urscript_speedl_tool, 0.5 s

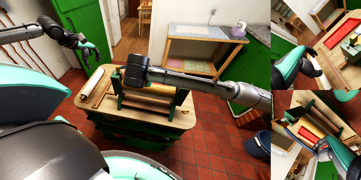R 59 265 356, 25 9 96, -4 100 -8, 0, tips 15 41 124, 24 56 126, 7 57 126, -10 40 59, -21 39 53. L -227 306 464, -1 100 0, -38 0 -92, 56, tips 15 -11 125, 23 -82 126, 6 -82 125, -10 -40 66, -21 -39 60. Base. Head 32 47. Camera 561, -1 75 66, 100 2 0

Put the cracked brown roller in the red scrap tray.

speedl(in_tool([0.000, -0.004, -0.001, 0.00, 0.00, 0.00]), a=5) # right
rq_move(255) # right
set_thumb([0.000, 0.000, 0.000]) # right
set_index([0.000, 0.000, 0.000]) # right
set_middle([0.000, 0.000, 0.000]) # right
set_ring([0.000, 0.000, 0.000]) # right
set_little([0.000, 0.000, 0.000]) # right
speedl(in_tool([0.002, 0.009, -0.026, -0.01, 0.01, -0.21]), a=5) # left
rq_move(105) # left
set_thumb([0.000, 0.000, 0.000]) # left
set_index([0.000, 0.000, 0.000]) # left
set_middle([0.000, 0.000, 0.000]) # left
set_ring([0.000, 0.000, 0.000]) # left
set_little([0.000, 0.000, 0.000]) # left
set_base([0.000, 0.000, 0.000])
set_head([0.00, 0.00])
